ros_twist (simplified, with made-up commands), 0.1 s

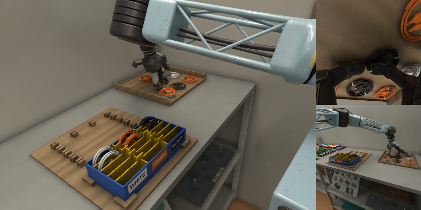R 854 -277 878, -4 -29 -96, 57 -79 21, 13, tips 0 -19 158, 30 122 160, 0 17 159, -30 125 157. Base. Camera 136 476 1339, 62 -62 -49, -73 -68 -5

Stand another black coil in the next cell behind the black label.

twist: {linear: {x: 0.000, y: 0.000, z: 0.000}, angular: {x: 0.00, y: 0.00, z: 0.00}}
gripper: {position: 0.004}
thumb: {thumb_x: 0.000, thumb_y: 0.000, thumb_z: 0.000}
index: {index_x: 0.000, index_y: 0.000, index_z: 0.000}
middle: {middle_x: 0.000, middle_y: 0.000, middle_z: 0.000}
ring: {ring_x: 0.000, ring_y: 0.000, ring_z: 0.000}
cmd_vel: {linear: {x: 0.000, y: 0.000}, angular: {z: 0.00}}
